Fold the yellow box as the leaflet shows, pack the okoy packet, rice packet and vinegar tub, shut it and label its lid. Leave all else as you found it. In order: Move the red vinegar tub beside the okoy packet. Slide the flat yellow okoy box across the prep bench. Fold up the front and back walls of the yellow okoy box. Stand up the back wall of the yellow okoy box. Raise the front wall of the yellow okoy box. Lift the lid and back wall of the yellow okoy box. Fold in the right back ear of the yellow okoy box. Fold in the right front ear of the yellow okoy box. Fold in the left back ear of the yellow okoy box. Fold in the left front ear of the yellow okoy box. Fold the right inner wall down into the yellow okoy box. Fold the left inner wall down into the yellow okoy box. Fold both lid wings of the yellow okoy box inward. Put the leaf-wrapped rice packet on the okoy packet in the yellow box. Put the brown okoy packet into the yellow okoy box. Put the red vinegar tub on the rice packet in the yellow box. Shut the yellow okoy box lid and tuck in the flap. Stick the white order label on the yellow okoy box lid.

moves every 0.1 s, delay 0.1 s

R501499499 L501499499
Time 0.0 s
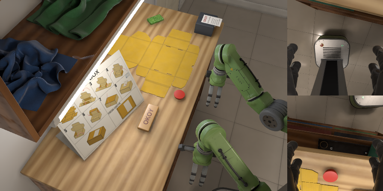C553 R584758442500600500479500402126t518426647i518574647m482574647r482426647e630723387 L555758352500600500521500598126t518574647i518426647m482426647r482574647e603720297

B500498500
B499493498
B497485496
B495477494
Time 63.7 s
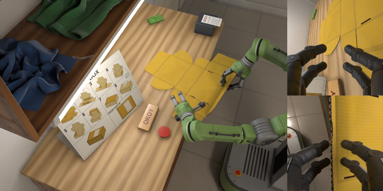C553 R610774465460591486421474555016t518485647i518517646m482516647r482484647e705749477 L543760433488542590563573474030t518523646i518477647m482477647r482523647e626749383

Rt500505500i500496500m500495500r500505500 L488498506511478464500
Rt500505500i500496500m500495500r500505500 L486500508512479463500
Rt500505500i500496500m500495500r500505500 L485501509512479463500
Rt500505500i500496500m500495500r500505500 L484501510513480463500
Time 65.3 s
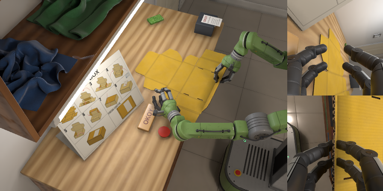C553 R599774475463591480413474542000t519495646i518507646m482506646r482495646e693748479 L521767446462518591520406527028t518522646i518478647m482478647r482522647e621746387

R489499512500495500500
R493499507500497500500
R498500502500499501500
R502502500502500504500
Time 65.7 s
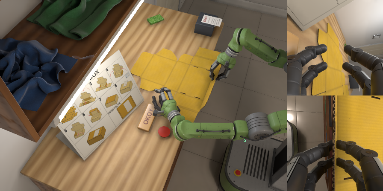C553 R596774478464590478411474538000t519495646i518507646m482506646r482495646e689747480 L521767446462518591520406527028t518522646i518478647m482478647r482522647e622746387

R505503499503500507500
R506505498504500510500
R507506497505500512500
R506507498505500513500
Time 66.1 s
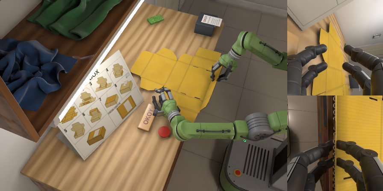C553 R597776477452586483416461536000t519495646i518507646m482506646r482495646e698751478 L521767446462518591521406527028t518522646i518478647m482478647r482522647e622746387

R506507498505500513500
R505507498504500511500
R504506499504500509500
Re511508499
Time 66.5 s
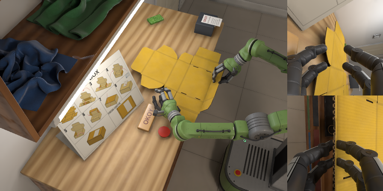C553 R598778477439579489423445533000t519495646i518507646m482507646r482495646e709755477 L521767446462518591521406527028t518522646i518478647m482478647r482522647e621746387

hold
hold
hold
hold
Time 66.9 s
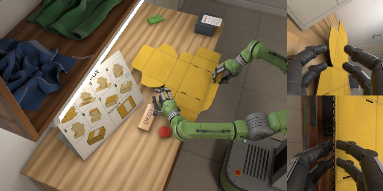C553 R598778477438578489424444532000t519495646i518507646m482507646r482495646e709756477 L521767446462518591521406527028t518522646i518478647m482478647r482522647e621746387

R501501500500500501500
L502498500
R501500500
hold
